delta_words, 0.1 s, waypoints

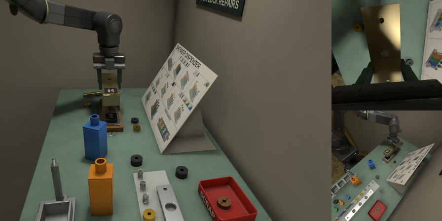R -184 368 907, 0 100 0, 97 0 23, 58. Camera 498, 3 45 89, 100 -8 0

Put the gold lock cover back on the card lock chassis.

R down 15 tipaway 0 close 10
